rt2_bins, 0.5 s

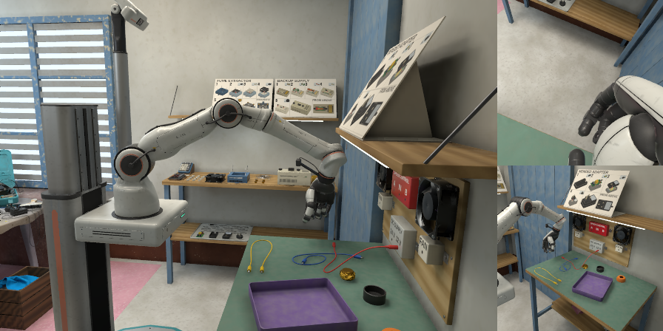R 647 218 843, -27 -34 -90, 2 93 -36, 11, tips 25 44 155, 25 90 157, 9 62 105, -14 57 94, -31 56 85. Base. Camera 610 -1060 1297, -14 97 -18, 99 15 1

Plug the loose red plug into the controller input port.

0 161 145 132 154 109 28 235 128 128 128 128 128 128 128 128 128 128 128 128 128 128 128 128 128 128
